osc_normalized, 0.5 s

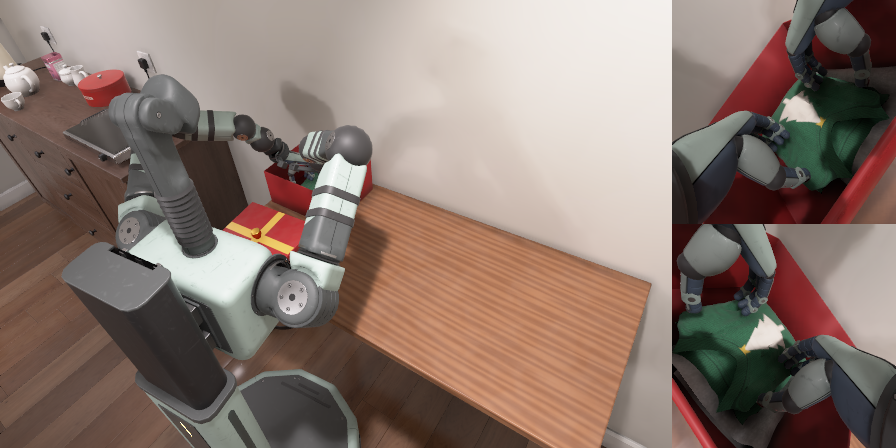R 552 25 59, -7 9 -99, 99 10 -6, 48, tips 12 8 105, 18 68 105, 3 69 105, -11 66 103. L 560 137 59, -9 -7 -99, -93 35 6, 48, tips 13 -8 104, 17 -68 105, 3 -69 105, -11 -67 103. Base. Camera -293 -563 863, 60 42 -67, 49 -87 -11

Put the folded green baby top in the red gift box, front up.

[-0.019, 0.005, 0.011, 0.003, 0.013, -0.010, -0.22, 0.000, 0.000, 0.000, -0.002, -0.008, 0.001, 0.000, 0.000, 0.000, 0.000, 0.000, 0.000, -0.020, 0.006, 0.014, 0.000, 0.000, 0.000, -0.21, 0.000, 0.000, 0.000, 0.000, 0.006, -0.003, 0.000, 0.000, 0.000, 0.000, 0.000, 0.000, 0.000, 0.000, 0.000]
